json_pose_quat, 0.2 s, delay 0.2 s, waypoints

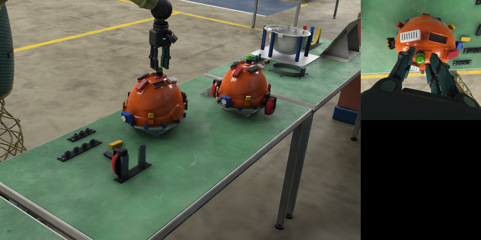R 870 -114 284, 0 0 -100, -83 -56 0, 38. Base. Camera 950 -1878 875, 1 90 -43, 100 1 5
{"arm": {"position": [0.870, -0.114, 0.284], "rotation": [0.002, -0.884, 0.467, 0.001], "gripper": 0.038}, "base": [0.000, 0.000, 0.000]}

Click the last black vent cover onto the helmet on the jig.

{"arm": {"position": [0.863, -0.128, 0.308], "rotation": [0.002, -0.886, 0.464, 0.002], "gripper": 0.043}}
